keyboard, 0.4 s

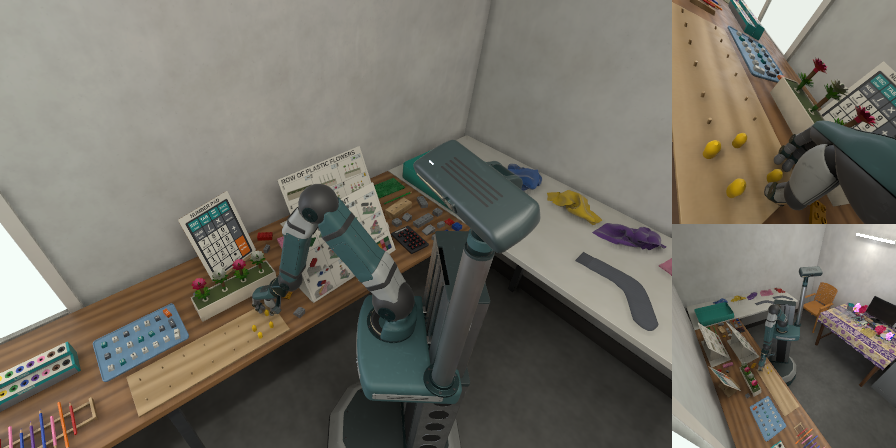R -280 1159 857, 0 100 0, -91 0 42, 26, tips 16 26 124, 24 67 126, 6 68 125. Base. Camera 1192, -2 66 75, 100 3 0

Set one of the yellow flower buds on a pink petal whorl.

> f3 x1
